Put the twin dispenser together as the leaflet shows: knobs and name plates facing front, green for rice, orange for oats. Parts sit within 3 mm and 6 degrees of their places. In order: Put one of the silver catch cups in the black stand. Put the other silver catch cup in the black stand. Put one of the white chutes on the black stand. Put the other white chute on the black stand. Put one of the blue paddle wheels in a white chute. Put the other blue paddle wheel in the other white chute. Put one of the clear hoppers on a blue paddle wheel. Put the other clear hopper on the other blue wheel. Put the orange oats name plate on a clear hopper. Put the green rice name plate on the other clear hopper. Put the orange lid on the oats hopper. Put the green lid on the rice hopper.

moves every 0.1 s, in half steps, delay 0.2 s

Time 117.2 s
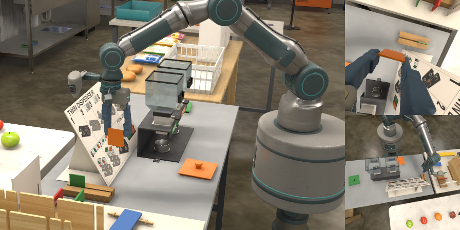C523 R459665623498600495406500533053e546561644

R587414588501540497500
R587422593501544497500
R585428597501546497500
R587434601502546496500
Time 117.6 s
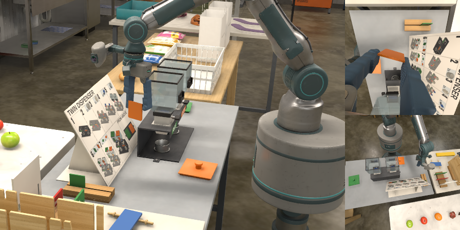C523 R478646642496600495420500560053e564544653

R587438605503548498500
R583444609503550497500
R582450612501552499500
R581458618502552497500
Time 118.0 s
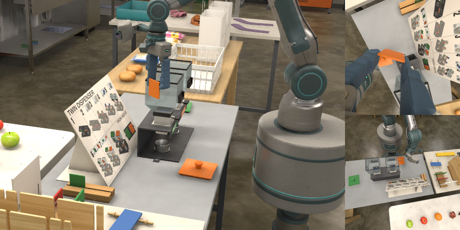C523 R492636660496600497441500581053e582534660

R581462620502550497500
R578470623502548496500
R574476626503548499500
R571486629502546499500
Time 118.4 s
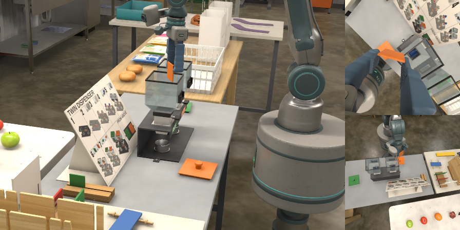C523 R508629683496600498472501596053e597529665

R570494631503544496500
R565506633502540496500
R558516635504538498500
R551532632504532498500
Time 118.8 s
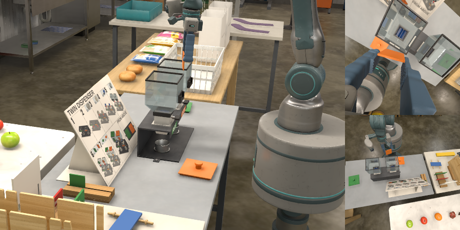C523 R521627708496600499502501600053e603528669

R542546626504528498500
R529560607502518498500
R518566584502512500500
R508560552
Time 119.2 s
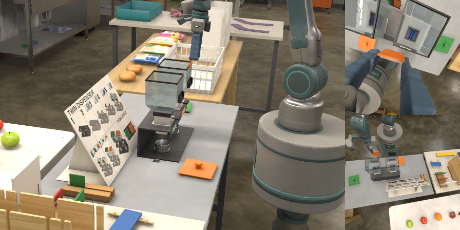C523 R529636733497600500521501598053e598531678

R501548529
R499528511
hold
hold
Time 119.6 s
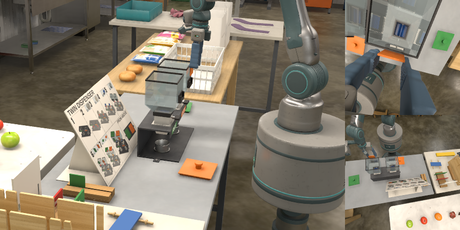C523 R530646741497600501523500597053e593533685

hold
hold
hold
hold
R499500494
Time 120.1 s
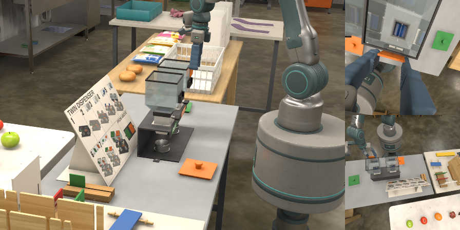C523 R530646741497600501523500597053e593533685

hold
hold
R502496498
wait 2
R502500498
R503504495500500502500
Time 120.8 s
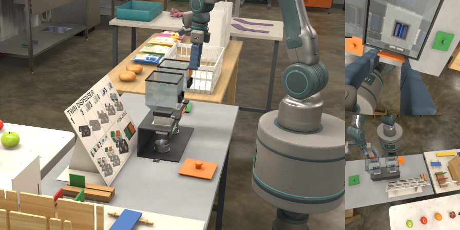C523 R530647740497600501523500597053e593533684

R505508495503500503500
R505508495
R501506496500500502500
R496504499
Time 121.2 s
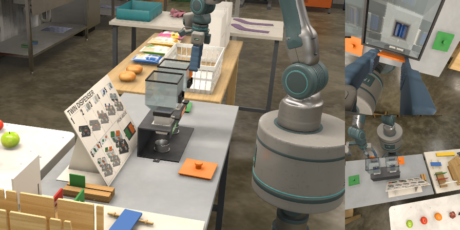C523 R530648740495600502523499597053e593533684

R496504499
R500506498
R502508498
R502510498
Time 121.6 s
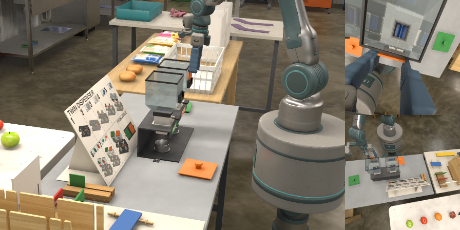C523 R530650740495600501523500597053e592533685

R502510498500500498500
R502510498
R500510498
R502510498
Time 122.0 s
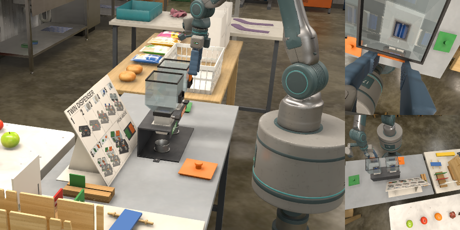C523 R530652740496600501523500597053e591534686

R502508498500500498500
R502508498
R502506498
R502504500
